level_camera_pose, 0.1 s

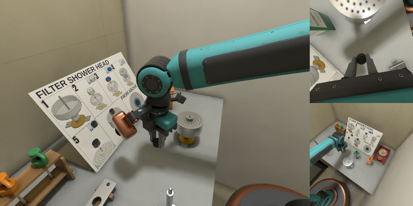R 4 375 341, 0 100 0, 72 0 -69, 26. Camera 458, -1 56 83, 100 1 0
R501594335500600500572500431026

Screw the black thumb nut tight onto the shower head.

R507586340500600500591500458000
